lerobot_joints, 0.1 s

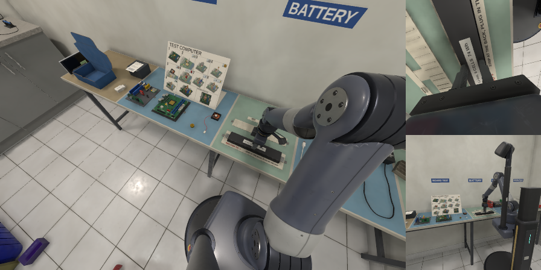R joints -25 37 99 0 44 107, 432 173 845, 0 0 -100, -99 -14 0, 30. Torso joints 469. Base. Head 36 58. Camera -4 195 1480, 43 31 -85, 59 -81 0
{"j1.pos": -25.0, "j2.pos": 37.5, "j3.pos": 98.6, "j4.pos": -0.2, "j5.pos": 44.0, "j6.pos": 107.1, "grip.pos": 27, "t1.pos": 468.7, "forward.pos": 0.0, "left.pos": 0.0, "turn_left.pos": 0.0, "pan.pos": 36.1, "tilt.pos": 58.0}

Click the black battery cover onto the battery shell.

{"j1.pos": -25.0, "j2.pos": 38.5, "j3.pos": 98.8, "j4.pos": -0.2, "j5.pos": 42.7, "j6.pos": 107.1, "grip.pos": 27, "t1.pos": 468.2, "forward.pos": 0.0, "left.pos": -0.1, "turn_left.pos": 0.0, "pan.pos": 36.0, "tilt.pos": 58.0}
